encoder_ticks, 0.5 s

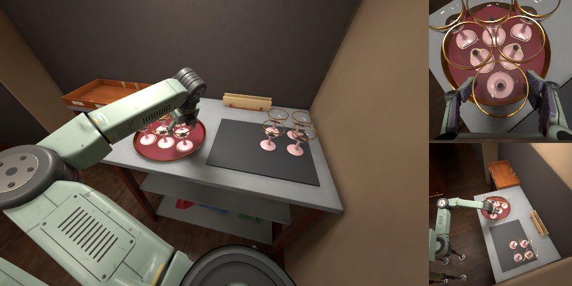R joints -88 104 80 111 100 90 -81, 670 326 104, 24 38 -89, 85 -53 0, 90. Torso joints 574. Camera 234 27 508, 68 24 -69, 33 -94 0
1042,3234,2957,3306,3183,3076,1125,90,574

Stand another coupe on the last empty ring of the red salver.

1041,3229,2963,3310,3189,3070,1122,85,574
